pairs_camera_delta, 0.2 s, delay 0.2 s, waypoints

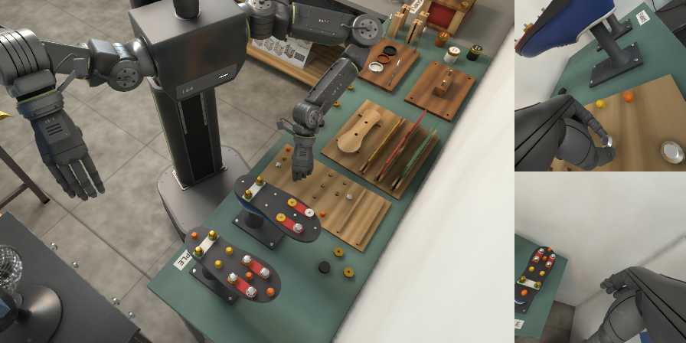R -293 -5 645, -2 55 83, 52 71 -46, 81, tips 13 -10 103, 18 89 104, 3 90 105, -11 90 102, -24 88 86. L 120 13 1174, -2 55 83, 10 -83 55, 7, tips 12 -25 105, 13 -52 106, 6 -37 57, -9 -34 51, -18 -34 46. Base. Camera 1015, 2 -55 -83

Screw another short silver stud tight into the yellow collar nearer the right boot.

R: position x=-1 y=+0 z=+0 rotation rx=-0.1 ry=+0.0 rz=+0.0 | L: position x=+1 y=-22 z=-69 rotation rx=+0.1 ry=-5.2 rz=-7.7 grip=-7 thumb thumb_x=+1 thumb_y=-7 thumb_z=-2 index index_x=+1 index_y=+7 index_z=-2 middle middle_x=+0 middle_y=+0 middle_z=+0 ring ring_x=+1 ring_y=+1 ring_z=+0 little little_x=+0 little_y=+1 little_z=+1 | base forward=+0 left=+0 turn_left=+0.0
